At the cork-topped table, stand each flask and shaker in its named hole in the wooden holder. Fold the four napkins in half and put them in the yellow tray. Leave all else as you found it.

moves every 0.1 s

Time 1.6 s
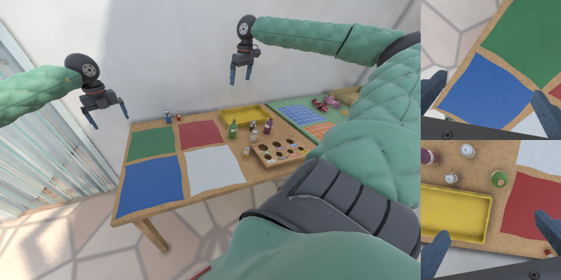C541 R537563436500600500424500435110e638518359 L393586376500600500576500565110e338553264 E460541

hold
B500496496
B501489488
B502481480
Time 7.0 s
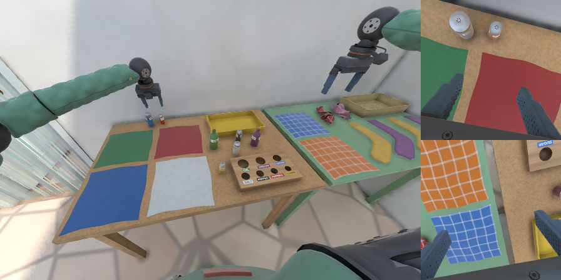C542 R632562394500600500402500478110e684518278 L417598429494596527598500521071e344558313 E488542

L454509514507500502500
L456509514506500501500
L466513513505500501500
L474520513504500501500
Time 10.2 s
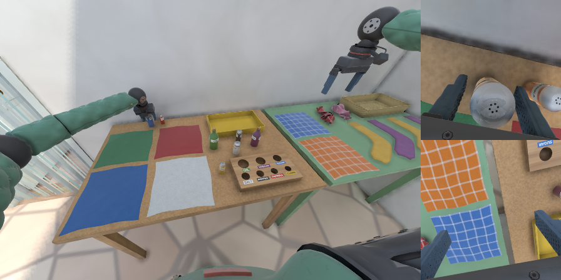C542 R632562394500600500402500478110e684518278 L395634449492593536598500521061e347574313 E488542

hold
L499498499501500499495
hold
L499499499500500500500
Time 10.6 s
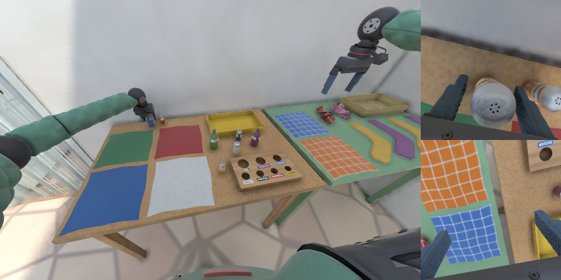C542 R632562394500600500402500478110e684518278 L395634449493593537598499521056e346574313 E488542

hold
L500498499500500500495
hold
L499498498500500500495
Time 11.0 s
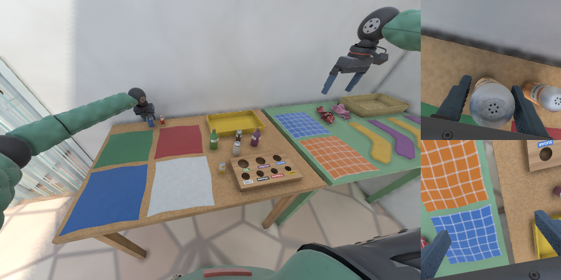C542 R632562394500600500402500478110e684518278 L395634449492593537598500521046e347574313 E488542

L499499498
L499499499500500500495
hold
L500498499500500500495
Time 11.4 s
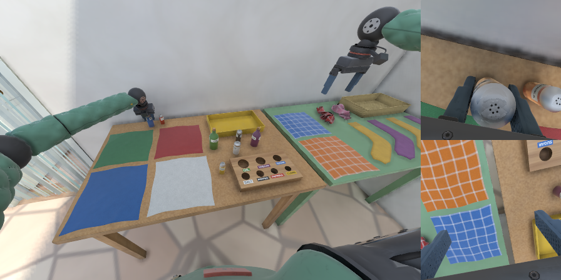C542 R632562394500600500402500478110e684518278 L395634449492593537598500521039e347574313 E488542

hold
hold
hold
L499493498501500500495
L499487497
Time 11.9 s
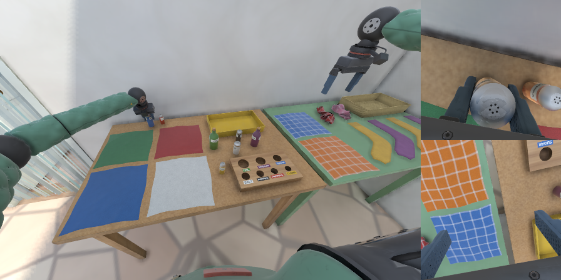C542 R632562394500600500402500478110e684518278 L395633449492593537598500521040e346574313 E488542

L500479496
L501472495
L504466493
L509465490
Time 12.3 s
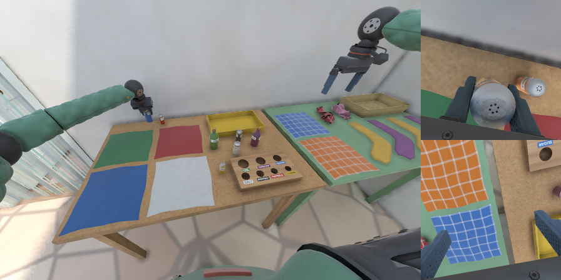C542 R632562394500600500402500478110e684518278 L397621447492592537598500521040e345569312 E488542

L520465486500502500500
L529469482500504500500
L536471480500504500500
L539473479499504500500
